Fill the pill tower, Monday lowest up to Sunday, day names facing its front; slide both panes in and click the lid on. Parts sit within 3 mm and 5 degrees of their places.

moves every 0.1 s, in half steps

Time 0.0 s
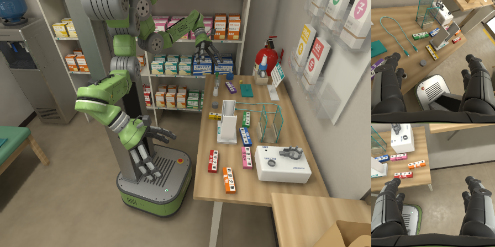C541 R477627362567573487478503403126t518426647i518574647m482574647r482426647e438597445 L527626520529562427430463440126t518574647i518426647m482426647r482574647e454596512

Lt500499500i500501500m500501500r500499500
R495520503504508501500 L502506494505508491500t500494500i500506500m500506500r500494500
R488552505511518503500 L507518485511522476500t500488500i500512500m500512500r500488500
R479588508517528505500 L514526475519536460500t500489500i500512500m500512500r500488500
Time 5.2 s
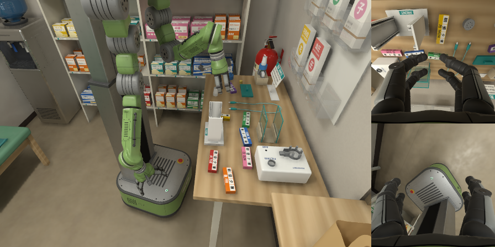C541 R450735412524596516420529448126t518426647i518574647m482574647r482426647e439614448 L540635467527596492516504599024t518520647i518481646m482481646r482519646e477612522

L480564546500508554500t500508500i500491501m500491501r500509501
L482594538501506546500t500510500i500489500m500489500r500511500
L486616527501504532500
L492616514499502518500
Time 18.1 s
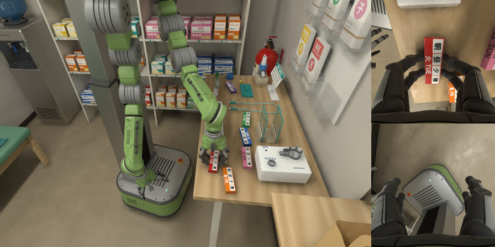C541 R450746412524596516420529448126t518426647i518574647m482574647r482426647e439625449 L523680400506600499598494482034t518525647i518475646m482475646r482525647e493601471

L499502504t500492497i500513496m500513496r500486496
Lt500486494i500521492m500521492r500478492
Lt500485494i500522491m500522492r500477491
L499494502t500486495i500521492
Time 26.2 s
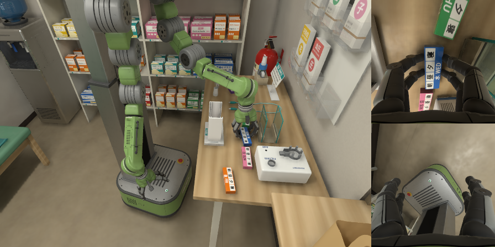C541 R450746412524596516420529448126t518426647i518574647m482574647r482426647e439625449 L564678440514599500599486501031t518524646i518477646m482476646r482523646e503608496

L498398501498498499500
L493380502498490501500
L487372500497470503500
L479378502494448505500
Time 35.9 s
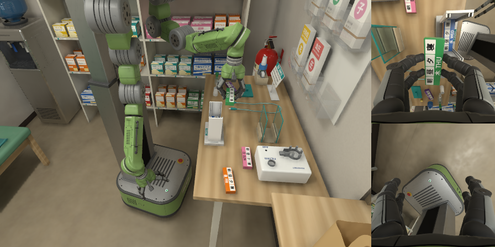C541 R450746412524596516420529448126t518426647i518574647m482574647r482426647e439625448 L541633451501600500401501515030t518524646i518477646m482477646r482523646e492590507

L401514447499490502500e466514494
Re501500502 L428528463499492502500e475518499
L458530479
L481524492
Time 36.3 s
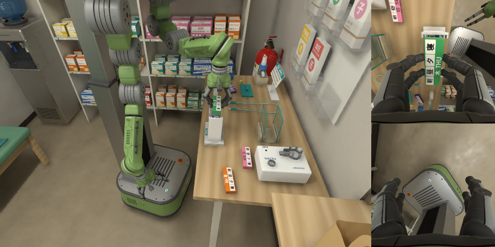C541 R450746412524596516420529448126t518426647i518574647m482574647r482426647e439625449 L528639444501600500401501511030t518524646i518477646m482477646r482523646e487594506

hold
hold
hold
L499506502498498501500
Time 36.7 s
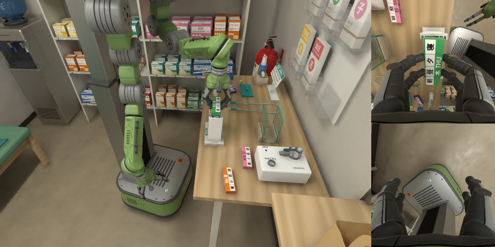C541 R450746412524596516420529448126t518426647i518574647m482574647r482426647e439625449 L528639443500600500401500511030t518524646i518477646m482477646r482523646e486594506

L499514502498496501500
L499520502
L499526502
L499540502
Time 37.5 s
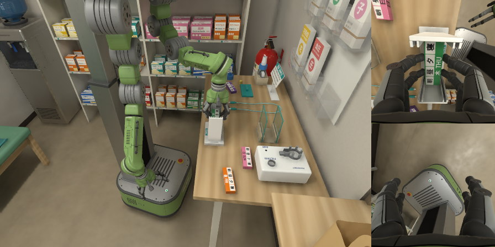C541 R450746412524596516420529448126t518426647i518574647m482574647r482426647e439625449 L528658444499600499400499509030t518524646i518477646m482477646r482523646e486602507

L498540501t500490497i500516495m500516495r500483495
L499520502t500497499i500505499m500506499r500494499
Lt500501500i500499500m500499500r500501500
L499500502t500501500i500499500m500499500r500501500
Lt500502500i500498500m500498500r500501500
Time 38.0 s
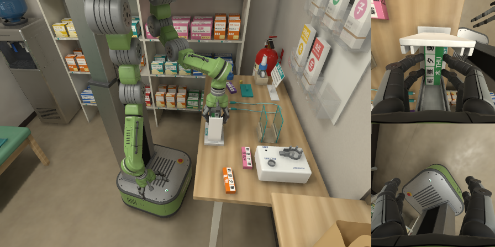C541 R450746412524596516420529448126t518426647i518574647m482574647r482426647e439625449 L528662443499600499400500509034t518526646i518475646m482475646r482525646e485604508

Lt500502500i500498500m500498500r500502500
hold
L498494501t500502500i500498500m500498500r500502500
L498466501t500507500i500492500m500493500r500508500
L500434500m500492500
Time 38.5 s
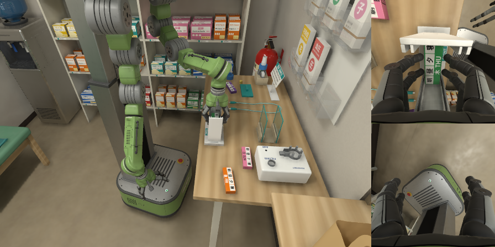C541 R450746412524596516420529448126t518426647i518574647m482574647r482426647e439625449 L528661443499600499400500509039t518528646i518473646m482473646r482527646e485604508

L502404499498498499500i500493500e506464494
L507398496495498496500r500503500e506466494
L527414479483494487500t500501500
L547444462471488479500
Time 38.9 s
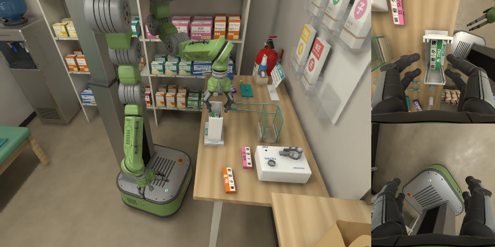C541 R450746412524596516420529448126t518426647i518574647m482574647r482426647e439625448 L531641441504600493400504507052t518534646i518466646m482466646r482534646e486598507

L563472450461484471500
L571488446454482467500t500501501
L573498445449482468500
L573500447451484468500
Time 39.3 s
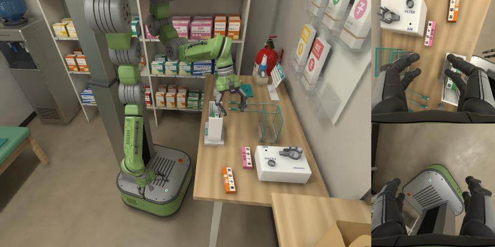C541 R450746412524596516420529448126t518426647i518574647m482574647r482426647e439625448 L545638430525591466403524490054t518535647i518465646m482465646r482534646e485605510

L559500457458488473500
L541500469468492480500
L521500486
L507500496493500496500
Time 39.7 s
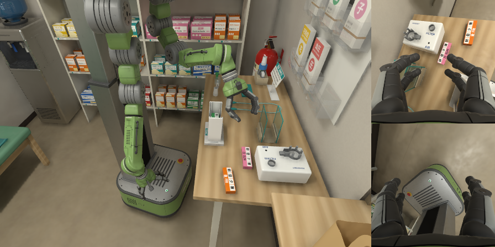C541 R450746412524596516420529448126t518426647i518574647m482574647r482426647e439625448 L555637422539577450408533478054t518535647i518465646m482465646r482534646e485610512

hold
hold
hold
hold
L498500499
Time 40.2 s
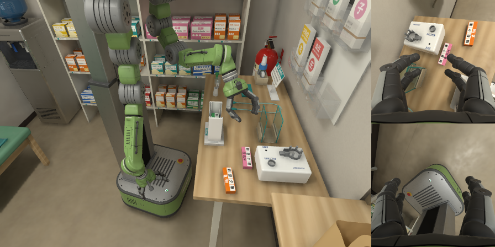C541 R450746412524596516420529448126t518426647i518574647m482574647r482426647e439625448 L555637422539577449408533479054t518535647i518465646m482465646r482534646e484610512

hold
L498500499
L498500501
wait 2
B500496498
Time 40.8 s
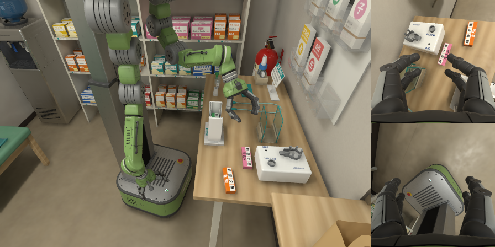C541 R450746412524596516420529448126t518426647i518574647m482574647r482426647e439625448 L555638422539577449408533479054t518535647i518465646m482465646r482534646e484610512

B501486492
B503471484
B504458476
B504450471
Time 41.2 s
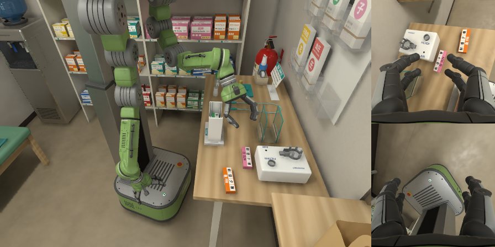C541 R445746403524596514418528451126t518426647i518574647m482574647r482426647e434625438 L550637409537576447407533482054t518535647i518465646m482465646r482534646e483610501

B504447470
B504451472
B503460477
B502475485
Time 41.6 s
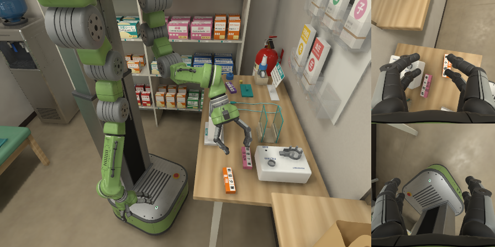C541 R433747383526596514415529457126t518426647i518574647m482574647r482426647e425625419 L538638381534577446406533489054t518535647i518465646m482465646r482534646e478610478

B501489494
hold
hold
hold
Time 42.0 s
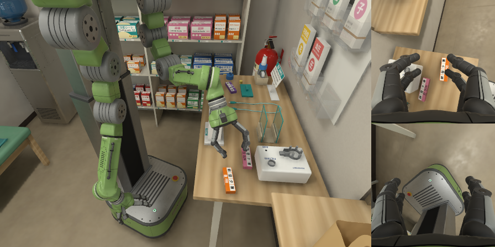C541 R430746380526596513414529458126t518426647i518574647m482574647r482426647e423624417 L535638376533577445406533490054t518535647i518465646m482465646r482534646e477610475

hold
hold
hold
hold
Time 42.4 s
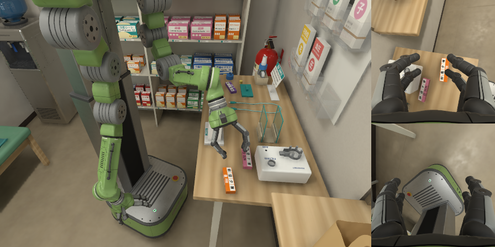C541 R430746379526596513414529459126t518426647i518574647m482574647r482426647e423625417 L535638376533577445406533491054t518535647i518465646m482465646r482534646e477610475

hold
L501500504502500501500
L499514502509500505500
L500528500517500512500
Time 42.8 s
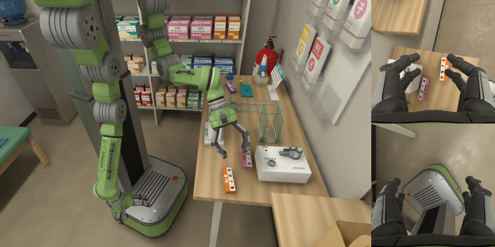C541 R430746380526596513414529458126t518426647i518574647m482574647r482426647e423625417 L535639376532578447406532491054t518535647i518465646m482465646r482534646e478610473

L501542498524500516500
L502548499530500518500
L502552501532500518500
L504552501532500518500
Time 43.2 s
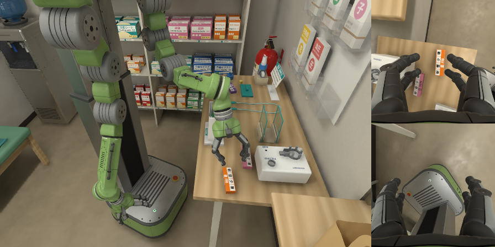C541 R430746379526596513414529458126t518426647i518574647m482574647r482426647e423625417 L535649376522591463402522497054t518535647i518465646m482465646r482534646e483606464

L504552501533500521500
L502552501533500521500
L502550501532500518500
L502550501530498518500
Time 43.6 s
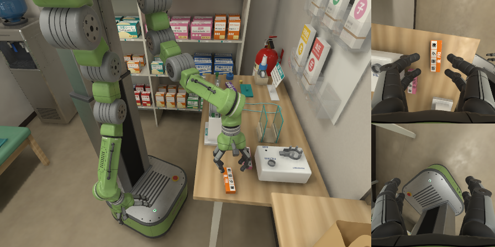C541 R430746379526596513414529458126t518426647i518574647m482574647r482426647e423625417 L536661377508599486400508500054t518535647i518465646m482465646r482534646e491599452

L500540500525500514500
L499528502517500512500
L499514502509500505500
hold
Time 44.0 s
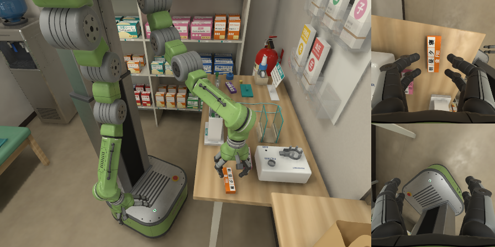C541 R430746379526596513414529458126t518426647i518574647m482574647r482426647e423625417 L536667376500600500400500500054t518535647i518465646m482465646r482534646e496593442

L499500504500500500500
L499498504
L499502502t500497500i500502501m500502501r500498501
L499524502t500495500i500504501m500504501r500496501
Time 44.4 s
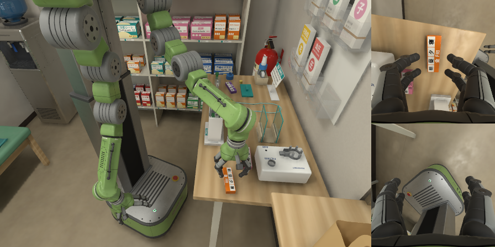C541 R430746379526596513414529458126t518426647i518574647m482574647r482426647e423625417 L536667377500600500400500500053t518535647i518465646m482466646r482534646e497593442

L498550501t500498499i500501500m500501500r500499500
L497560503t500494499i500507499m500507499r500492499
L498552501498502499500t500497500i500503500m500503500r500497500
L499532504t500496500i500505500m500505500r500495500
